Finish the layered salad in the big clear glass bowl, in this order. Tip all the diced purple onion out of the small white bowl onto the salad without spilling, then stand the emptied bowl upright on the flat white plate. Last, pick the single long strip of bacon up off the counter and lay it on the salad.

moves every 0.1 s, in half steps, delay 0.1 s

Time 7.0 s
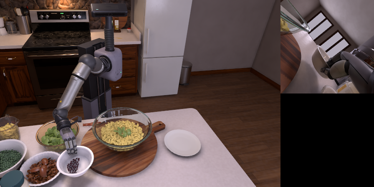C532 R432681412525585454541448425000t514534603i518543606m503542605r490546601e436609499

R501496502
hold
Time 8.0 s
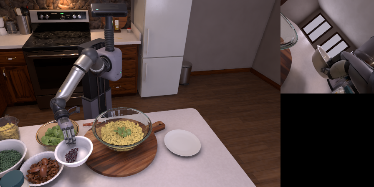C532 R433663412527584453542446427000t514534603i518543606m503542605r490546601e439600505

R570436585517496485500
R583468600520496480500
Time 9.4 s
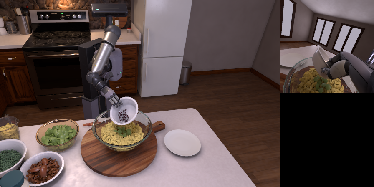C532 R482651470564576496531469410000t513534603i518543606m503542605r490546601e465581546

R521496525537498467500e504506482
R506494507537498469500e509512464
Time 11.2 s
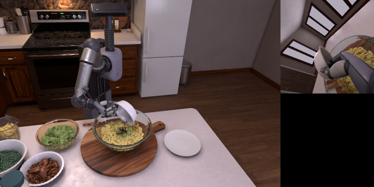C532 R476649462592482536540538417000t514533603i518543606m503541605r490544600e440593512

R483504484522500482500
R492500492513500488500
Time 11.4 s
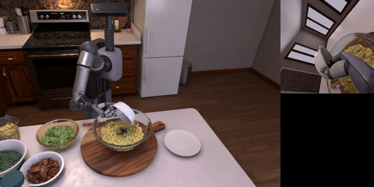C532 R473649459590471534544543421000t514533603i518543606m503541605r490544600e436596509

hold
R500498500t502534478m501489493r500499500
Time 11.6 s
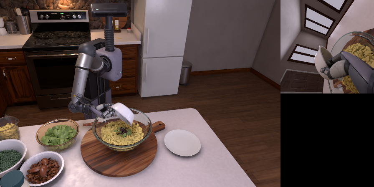C532 R472649458588466532546545423000t514533603i518543606m503541605r490544600e435597507

hold
hold
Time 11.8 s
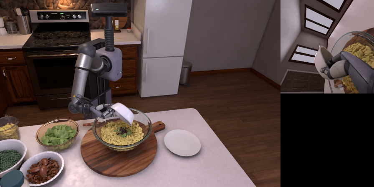C532 R472649458588465532546545424000t514533603i518543606m503541605r490543600e434597507

hold
R504492507493500506500
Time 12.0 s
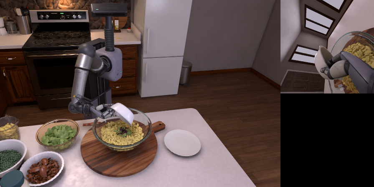C532 R472649458588465532546545424000t514533603i517543606m503541605r490543600e434597507

R508484512487500512500
R516474521478500518500
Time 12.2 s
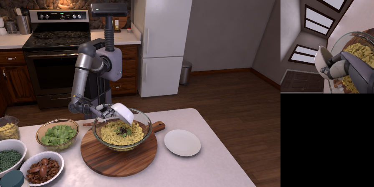C532 R472649458589467533545545423000t514533603i517543606m503541605r490543600e435597507

R519468526469500523500
R522464529464500528500
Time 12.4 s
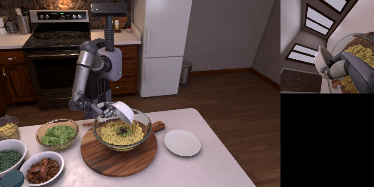C532 R474647459590474534543542420000t514533603i517543606m503541605r490543600e437595509

R522462529462500529500e560462554
R526464528462500529500e575470554
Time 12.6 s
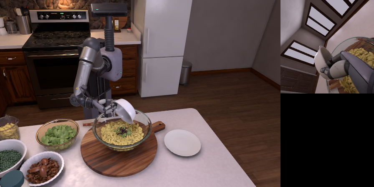C532 R475645462592486537539537416000t514533603i517543606m503541605r490543600e440591513

R530466527462498529500t501534478i497472483r500498500e575476554
R537470523460498529500
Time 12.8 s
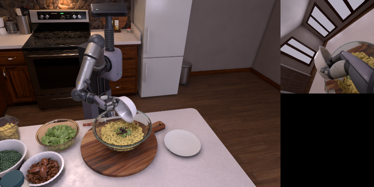C532 R478642464593498537536530412000t514533603i517543606m503541605r490543600e446588518

R541476520460496527500
R544480517459496525500
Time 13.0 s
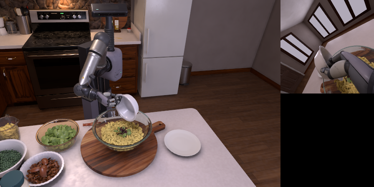C532 R481640466592510538535523409000t514533603i517543606m503541605r490542601e452586523

R549486514459496525500t501534479m501490494r500497499
R556490510459494525500
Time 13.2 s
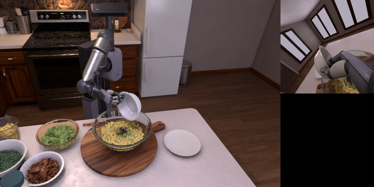C532 R484639467590522537534515407000t514533603i517543606m503541605r490542601e456585527

R562496506459494524500
R565500503459492524500
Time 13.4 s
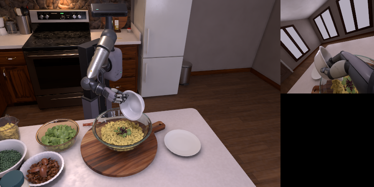C532 R489639468588533535535506407000t514533603i517543606m503540605r490541601e461585531

R568504500459492524500
R570506498459490524500
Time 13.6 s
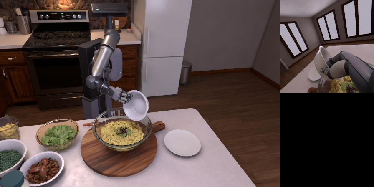C532 R494639467584543532537498407000t514533603i517543606m503540605r489541601e465585535

R572508499458490522500e543514528
R572508499458490522500t500534479r501497499e539514529
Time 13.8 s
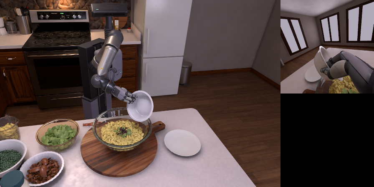C532 R500641467580553529540489409000t514533603i517543606m503540605r489541601e469586537

R570508500458492522500
R570506500456492522500
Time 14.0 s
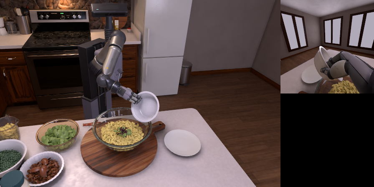C532 R506642466576561525544481412000t514533603i517543606m503540605r490541601e472588539

R570508500456492522500e535518530
R573508501456490522500e519508524
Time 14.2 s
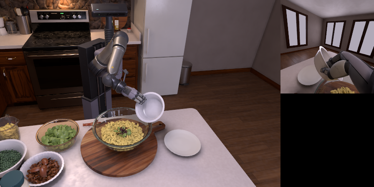C532 R512643466571568518547473416000t514533603i517543606m503540605r490541601e476589542

R573508501458490522500r501496498e505498517
R571506502458490522500e500494515
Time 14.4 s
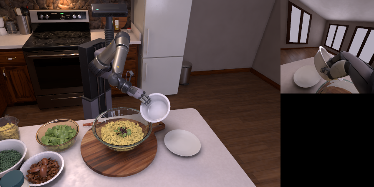C532 R518644466565575511552466421000t514533603i517543606m503540605r490541601e478590544

R571508502458492522500e499496511
R571508502458492522500e498498509
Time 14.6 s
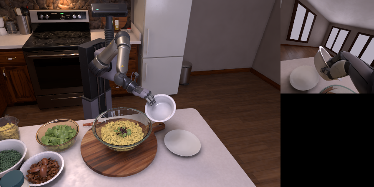C532 R524645465560580504557461427000t514533603i517543606m503540605r491541601e478590546

R573510501456492522500e501502504
R575522503457492524500e510508499
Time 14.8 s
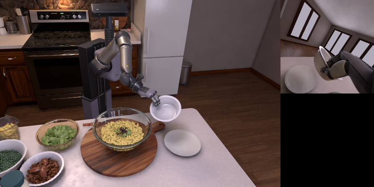C532 R530646465555583495561456434000t514533603i517543606m503540605r491541601e478590546

R579538501459494524500t499534479m501491495e522518496
R580566503464498520500e535534491
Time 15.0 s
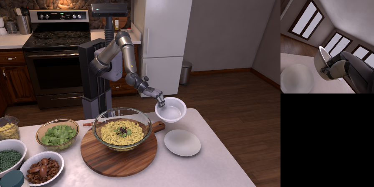C532 R536648464549586486566453441000t514533603i518543606m503540605r491541601e479590546

R578592504471504516500e548548485
R566614505480508512500e553560482
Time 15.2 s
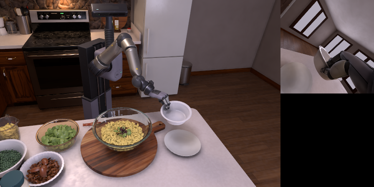C532 R543654464544587477569451447000t513533603i518543606m505541605r491541601e481593546

R555626506488512508500e554570479
R545632505495514503500e554578477
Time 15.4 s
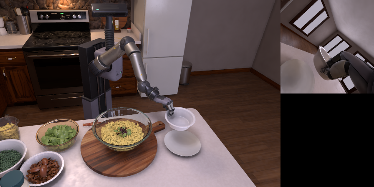C532 R549664464540587471569450448000t513533603i518542606m505541605r491542601e486597544

R541632506498516501500m499491495r500495497e550582476
R533622506498514499500e543582476
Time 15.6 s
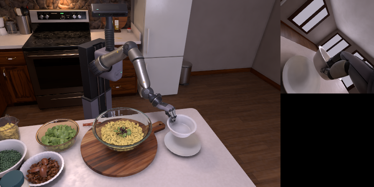C532 R553676464538587468568451445000t513533603i518542606m505541605r491542601e490603542

R526610505499512498500e533574475
R516584504e520558476
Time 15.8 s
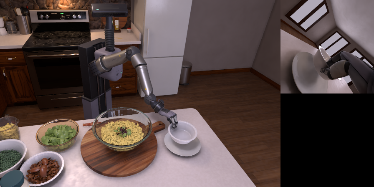C532 R556686464537587467565450443000t513533604i518542606m507541605r490541601e494610540

R507558502e511540480
R501530502498502501500e506522490
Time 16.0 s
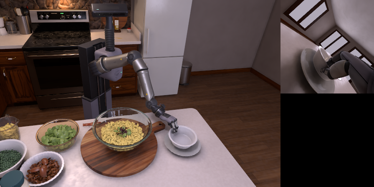C532 R557694464536587466564450441000t513533604i518542606m507541605r490541601e496616538

Ri496473484m497492495r501494497
hold
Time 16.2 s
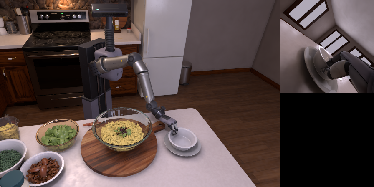C532 R557696464536587466564450441000t513533604i518542606m506541605r490541601e497618536

hold
hold
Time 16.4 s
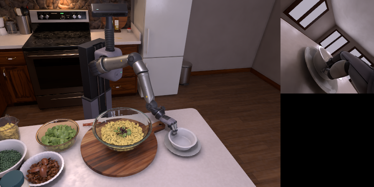C532 R557696464536587465564450441000t513533604i518542606m502540605r490542601e497619536

Rt499527486i497480489m502494497r501495497
Rt499510496i499493497m501498499r500498499
Rt500499500i500501500m500501500r500501500
Rt500498500i500502501m499502500r500502500
